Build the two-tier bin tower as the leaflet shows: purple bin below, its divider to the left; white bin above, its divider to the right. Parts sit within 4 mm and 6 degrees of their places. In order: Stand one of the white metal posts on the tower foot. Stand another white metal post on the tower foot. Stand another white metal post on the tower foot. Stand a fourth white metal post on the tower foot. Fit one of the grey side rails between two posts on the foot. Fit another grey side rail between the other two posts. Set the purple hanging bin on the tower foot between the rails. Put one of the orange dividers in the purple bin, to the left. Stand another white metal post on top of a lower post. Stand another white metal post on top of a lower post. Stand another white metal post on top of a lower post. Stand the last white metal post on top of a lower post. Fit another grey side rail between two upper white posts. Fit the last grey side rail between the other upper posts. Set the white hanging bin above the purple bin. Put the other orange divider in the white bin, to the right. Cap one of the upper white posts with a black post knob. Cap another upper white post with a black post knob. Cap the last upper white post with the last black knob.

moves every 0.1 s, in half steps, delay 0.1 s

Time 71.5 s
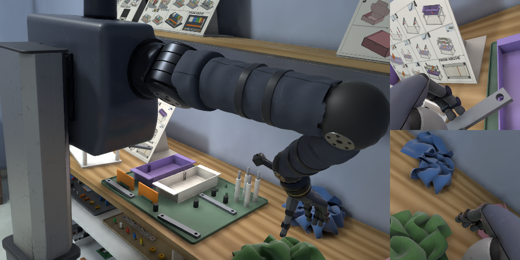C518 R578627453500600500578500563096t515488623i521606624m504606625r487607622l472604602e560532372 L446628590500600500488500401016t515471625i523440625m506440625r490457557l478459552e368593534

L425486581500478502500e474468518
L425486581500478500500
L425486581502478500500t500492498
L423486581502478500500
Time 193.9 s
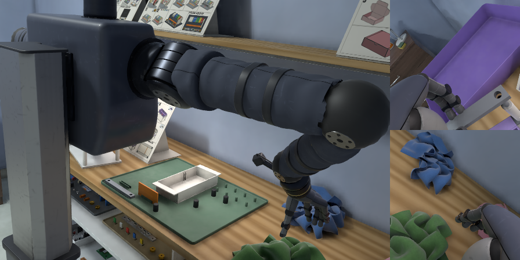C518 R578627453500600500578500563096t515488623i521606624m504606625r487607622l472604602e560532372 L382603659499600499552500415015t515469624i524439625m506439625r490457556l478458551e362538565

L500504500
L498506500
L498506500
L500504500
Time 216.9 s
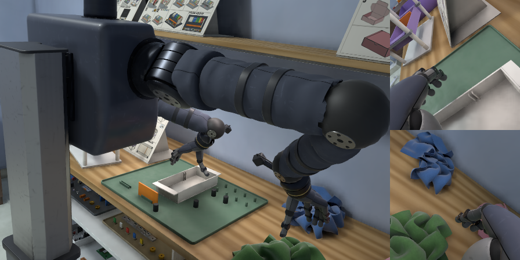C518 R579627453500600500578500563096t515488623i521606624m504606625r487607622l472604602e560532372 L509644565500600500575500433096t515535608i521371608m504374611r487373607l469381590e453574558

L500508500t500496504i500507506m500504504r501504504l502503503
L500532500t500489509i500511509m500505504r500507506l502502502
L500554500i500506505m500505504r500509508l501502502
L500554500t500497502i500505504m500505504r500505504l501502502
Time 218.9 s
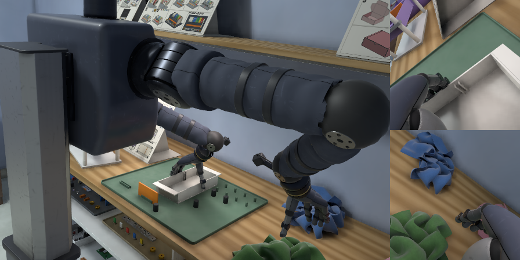C518 R578627453500600500578500563096t515488623i521606624m504606625r487607622l472604602e560532372 L509656566500600500575500433096t515518620i521386620m504392625r487391621l472394601e455578552

Lt500481505i500509503m500506501r501503501l500501501
Lt500469506i499515504m500509501r500505501
Lt500469505i499514504m500511502l500501501
L498500500500498500500m500513502r500506502l500503502
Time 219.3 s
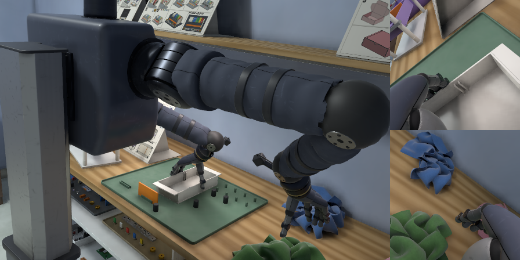C518 R579627453500600500578500563096t515488623i521606624m504606625r487607622l472604602e560532372 L510656565500600500574500433096t516514621i521389620m504391625r487391620l472394601e455578552

hold
L498502502i500513504l500504502
Lr501507502
L498494502500502500500
L498468502500508500500t498473503i500514504m500515501r501508502l500501500
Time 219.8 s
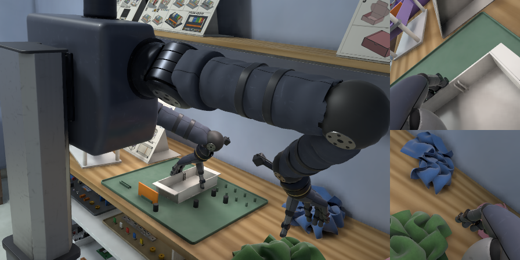C518 R579627453500600500578500563096t515488623i521606624m504606625r487607622l472604602e560532372 L509656565500600500574500433096t518512622i521388620m504390625r487390621l472395602e454578553

L500434502500514500500e486468536
L502406500500524500500t494474503i500516505m500517502r501509502l501499500e480454546
L500392498500530500500e478448548
L500388498500532500500e478444546
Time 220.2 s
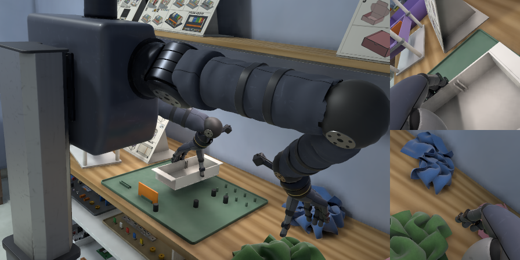C518 R579627453500600500578500563096t515488623i521606624m504606625r487607622l472604602e560532372 L509637565501600500562500422096t517512623i521388620m504389624r487390620l472394601e450570562

L498388502500532500500t494475502i501516505m501517502l500503502e482426546
L492390506500532502500e484400548
L478396512500532502500e472390548
L458408524498532502500e444406547
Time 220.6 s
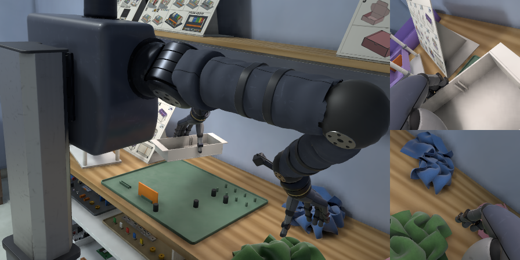C518 R579627453500600500578500563096t515488623i521606624m504606625r487607622l472604602e560532372 L507614567500600501541500409096t516511622i521388620m504390624r487390620l472395602e445550573

L438422537498534502500
L420442547500534500500t494476502l500503502
L409462553500532500500
L405474555500532500500e362468517
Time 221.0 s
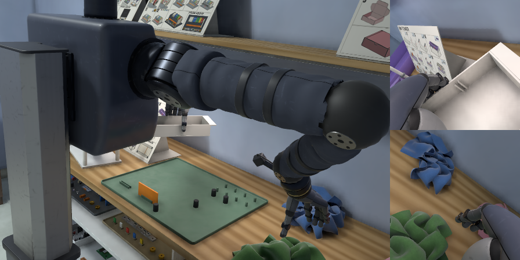C518 R578627453500600500578500563096t515488623i521606624m504606625r487607622l472604602e560532372 L491601576500600500517500401096t516512622i521388620m504389624r487390620l472395602e422539581

L407480553500532500500e360472503
L407480553500532502500t493477502i501517505m501518502r501510503e358478489
L405480553500532502500e354478475
L405480555500532500500
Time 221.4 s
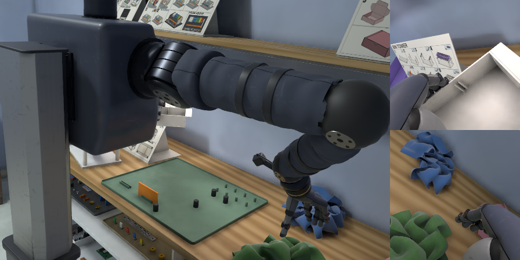C518 R579627453500600500578500563096t515488623i521606624m504606625r487607622l472604602e560532372 L470597588500600500492500400096t515512622i521388620m505390624r488389620l472396602e390533579

L405480555500532500500
L405480555500532500500r500512503
L405480555500532500500
L405480555500532500500
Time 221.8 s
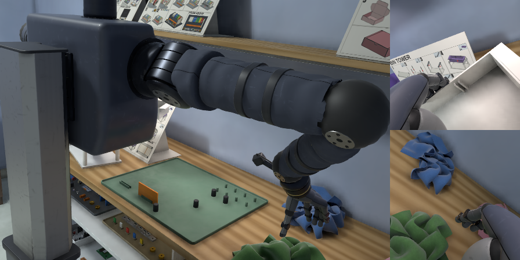C518 R578627453500600500578500563096t515488623i521606624m504606625r487607622l472604602e560532372 L450593600500600500468500405096t515512622i521388620m505390624r487389620l472396602e362533565

L407478555500532500500t495478502i500517505
L407478555500532500500
L405480555500532500500
L405482555502532500500
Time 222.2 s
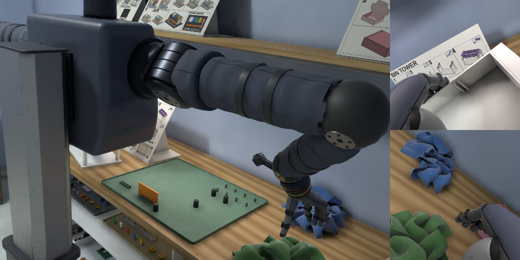C518 R578627453500600500578500563096t515488623i521606624m504606625r487607622l472604602e560532372 L429588612500600499446499416096t515512622i521388620m505390624r487389620l472396602e347533550

L405482555502532500500e476508462
L405482555502534502500e484508476
L409492553500534502500e496506492
L418522547500532500500
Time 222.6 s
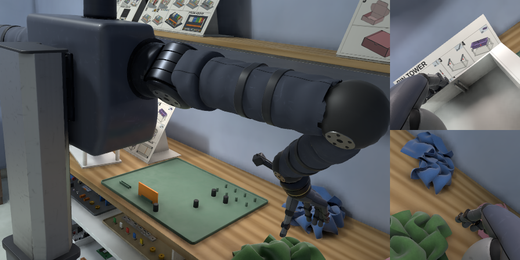C518 R578627453500600500578500563096t515488623i521606624m504606625r487607622l472604602e560531372 L408585624500600500427500431096t515512622i521388620m505390624r487389620l472396602e343535545

L436550539502530500500t496479502r501513503l499501501
L462562522502524502500
L486554508500516502500
L498530500
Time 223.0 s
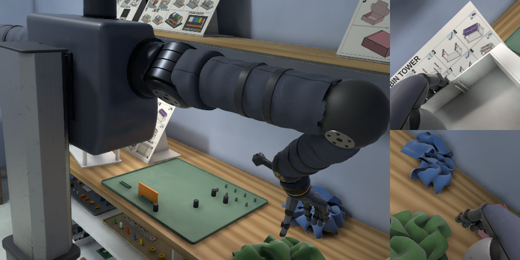C518 R578627454500600500578500563096t515488623i521606624m504606625r487607622l472604602e560532372 L399597629500600500416500445096t515512622i521388620m505390624r487390620l472396603e345534548

hold
L502498498502502500500
hold
Li500518505l500499500
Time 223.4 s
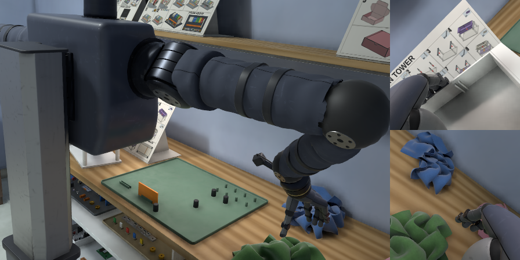C518 R578627453500600500578500563096t515488623i521606624m504606625r487607622l472604602e560532372 L399598629500600500416500446096t515512622i521388620m505390625r487390620l472396603e345534548

L500502500
L500512500500502500500
L500524498
L500534498500502500500t496479502m500519502l500499500
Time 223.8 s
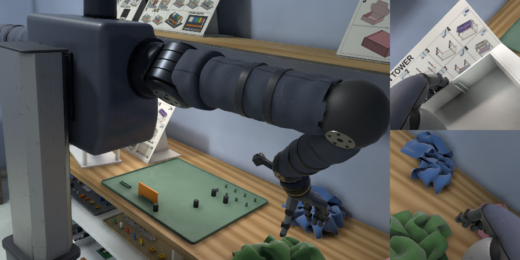C518 R578627453500600500578500563096t515488623i521606624m504606625r487607622l472604602e560532372 L399601629500600500415500447096t515512622i521388620m505390624r487390620l472395602e346534549

L498538500500502500500
L500538500
L500536500r500513504l500501501
L500532498
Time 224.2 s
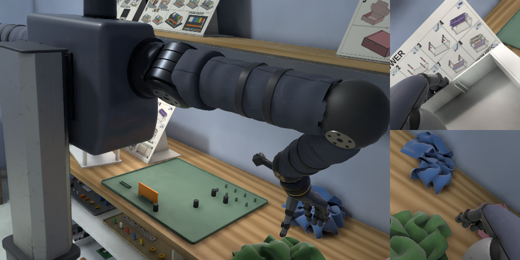C518 R578627453500600500578500563096t515488623i521606624m504606625r487607622l472604602e560531372 L399609629500600500415500448096t516512622i521388620m504390625r487390620l472395602e348534551

L500526500
L500520498r501515504
L500512500
hold
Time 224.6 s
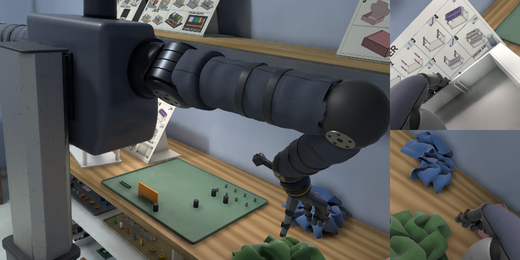C518 R578627453500600500578500563096t515488623i521606624m504606625r487607622l472604602e560531372 L399614629500600500415500448096t516512622i521389620m504390625r487390621l472395602e349534552

Lr501515504l500499500
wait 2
Lt496486502i501512504m501512502r501509502
Lt499497501i500503501m500503501r500502501
Lt500501500i500499499m500499499r500499499l500498499
Lt500502500i500498499m500498499r500498499l500497498
Lt500502500i500497498m500497498r500497498
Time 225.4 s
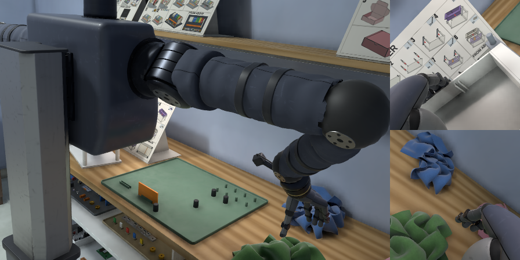C518 R578627453500600500578500563096t515488623i521606624m504606625r487607622l472604602e560532372 L399614629500600500415500448096t516517621i521387619m504388624r487388620l472395601e349534552

Lt500503499i500494496m500495497r500496497l500494496
Lt500510494i500486489m500489491r500489492l499489491
Lt499514490i500487490m500493494r500493495
Lt499509493i500493495r500495496
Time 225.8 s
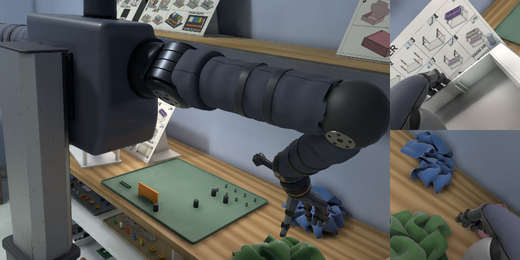C518 R578627453500600500578500563096t515488623i521606624m504606625r487607622l472604602e560532372 L399614629500600500415500448096t516526616i521374610m504379617r487379613l472387596e349534552

Lt499501498i500501502m500501500
Li500504504m500501500
Lt500497501i500506505
Li500506505r501501500
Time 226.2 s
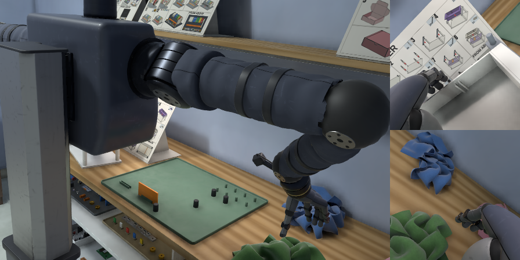C518 R578627453500600500578500563096t515488623i521606624m504606625r487607622l472604602e560532372 L399614629500600500415500448096t515527614i521376612m504380617r487379612l472386595e349534552

Li500504503
hold
hold
L500490500t501500500
L500462500
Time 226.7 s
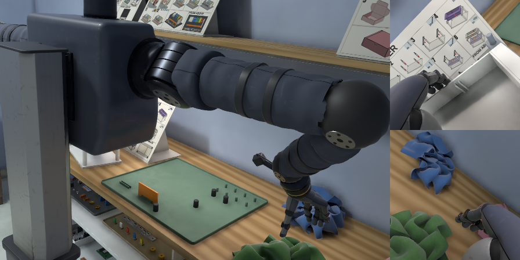C518 R578627453500600500578500563096t515488623i521606624m504606625r487607622l472604602e560532372 L399614629500600500415500448096t514526614i521380615m504380617r488380613l472386595e348534552

L508438494
L530430478500496500500
L550444460500494500500
L569480447500494500500e490502484
